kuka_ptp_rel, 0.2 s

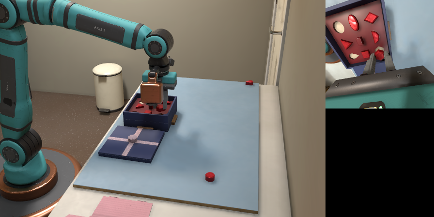R joints -5 4 99 0 76 87, 693 51 99, 0 0 -100, 99 14 0, 25. Base. Camera 1129 -1039 695, -32 83 -46, 93 36 -1

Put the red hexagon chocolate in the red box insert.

PTP_REL {A1 0.01, A2 0.20, A3 1.05, A4 0.00, A5 -1.25, A6 -0.01}
GRIP(22.0)
